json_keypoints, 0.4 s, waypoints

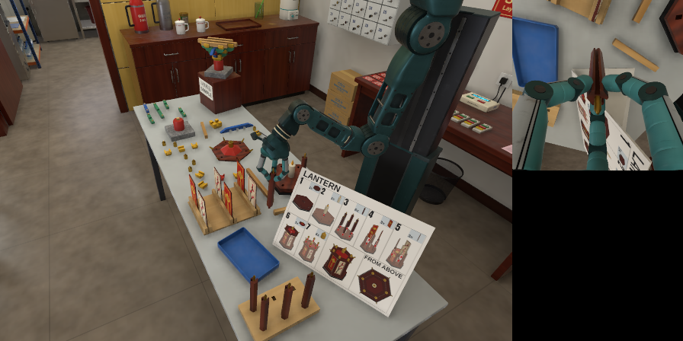R 369 -215 227, 3 -1 -100, -93 37 -3, 13, tips 0 -15 151, 13 7 152, -13 8 152. Base. Camera 963 339 896, -53 -57 -62, -74 67 2
{"arm": {"points": [364.9, -214.8, 347.1, 384.0, -221.6, 227.7, 353.1, -209.2, 226.7], "thumb": [0.0, -15.0, 151.3], "index": [12.7, 7.3, 151.8], "middle": [-13.2, 7.6, 151.7]}, "base": [0.0, 0.0, 0.000]}

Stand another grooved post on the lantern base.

{"arm": {"points": [236.0, -288.9, 334.9, 248.2, -299.1, 214.8, 222.8, -277.9, 214.9], "thumb": [0.0, 8.4, 137.3], "index": [-16.3, -10.7, 129.8], "middle": [14.8, -8.3, 129.8]}, "base": [0.2, 0.0, 0.000]}
